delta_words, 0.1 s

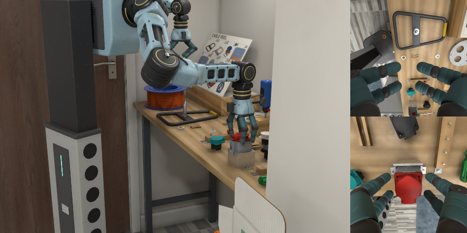R 223 473 1406, 3 100 0, 35 -1 -94, 60, tips 19 -39 131, 19 37 131, -19 37 131, -19 -38 131. L 23 285 1894, 0 100 1, 95 0 30, 22, tips 19 19 109, 19 -19 109, -19 -19 109, -19 19 109. Base. Camera 575, 0 28 96, 100 1 0

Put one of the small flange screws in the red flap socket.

R right 0 open 4t500499500i500503500m500503500r500497500 L right 0 tipaway 0 open 1t500500500i500500500m500500500r500500500 B500500500
